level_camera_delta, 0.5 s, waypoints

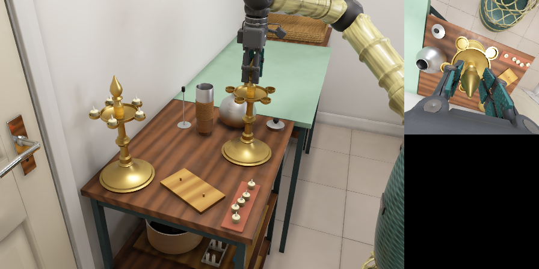R 152 437 1036, 0 100 0, -31 0 -95, 44. Camera 727, 0 53 85, 100 0 0

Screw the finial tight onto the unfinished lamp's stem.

R501499500501600500476
